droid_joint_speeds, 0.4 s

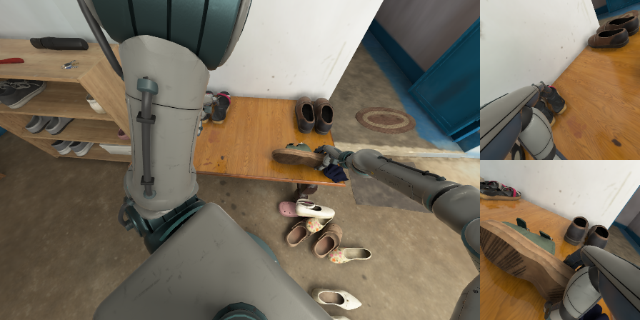R joints 104 7 35 69 17 -20 -42, 616 60 484, -17 28 -94, 77 63 4, 54, tips 15 12 122, 21 82 123, 4 82 123, -12 82 120, -28 84 106. L joints 160 -10 -55 138 -97 40 68, 356 452 658, 0 0 -100, -91 -41 0, 93, tips 15 37 105, 21 -130 99, 4 -132 103, -13 -133 100, -32 -124 77. Torso joints 462. Camera 101 47 1104, 39 36 -85, 68 -73 0

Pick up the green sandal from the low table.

[0.00, 0.00, 0.00, 0.00, 0.00, 0.00, 0.00, 0.65, 0.000, -0.027, 0.000, 0.000, -0.029, -0.002, 0.000, -0.030, 0.000, 0.000, -0.030, 0.000, -0.001, -0.024, 0.003, 0.00, 0.00, 0.00, 0.00, 0.00, 0.00, 0.00, 0.00, 0.000, 0.000, 0.000, 0.000, 0.000, 0.000, 0.000, 0.000, 0.000, 0.000, 0.000, 0.000, 0.000, 0.000, 0.000, 0.000]
